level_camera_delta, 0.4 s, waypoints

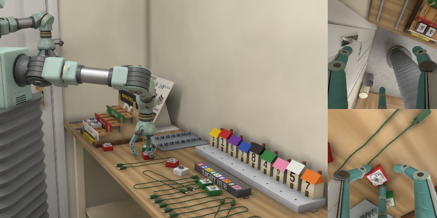R -81 645 1792, -4 100 -1, -71 -2 70, 62, tips 0 -39 146, 34 19 146, -33 20 146. L -603 326 2217, 0 100 0, 97 0 -24, 142, tips 0 82 147, 71 -41 147, -71 -41 147. Base. Camera 666, 0 24 97, 100 -1 0

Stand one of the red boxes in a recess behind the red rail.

R500503500500500500490t500508500i494497500m506496500 L500500500500500500500 B500500500
